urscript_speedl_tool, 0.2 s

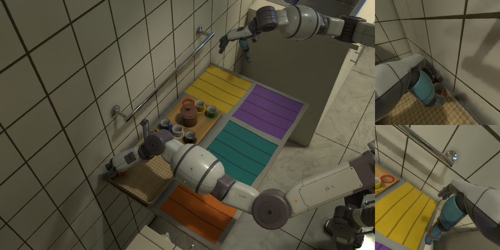R 198 1112 1317, 0 100 0, -85 0 52, 119, tips 21 -14 152, 30 130 154, 6 130 155. L -295 1216 779, -30 89 33, 81 6 58, 57, tips 21 -19 153, 30 -97 154, 5 -96 154. Base. Camera 1278, -2 78 63, 100 2 0

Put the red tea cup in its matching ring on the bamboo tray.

speedl(in_tool([0.000, 0.000, 0.000, 0.00, 0.00, 0.00]), a=5) # right
rq_move(0) # right
set_thumb([0.000, 0.000, 0.000]) # right
set_index([0.000, 0.000, 0.000]) # right
set_middle([0.000, 0.000, 0.000]) # right
speedl(in_tool([-0.012, 0.001, 0.024, 0.00, 0.00, 0.00]), a=5) # left
rq_move(132) # left
set_thumb([0.000, 0.000, 0.000]) # left
set_index([0.000, 0.000, 0.000]) # left
set_middle([0.000, 0.000, 0.000]) # left
set_base([0.000, 0.000, 0.00])
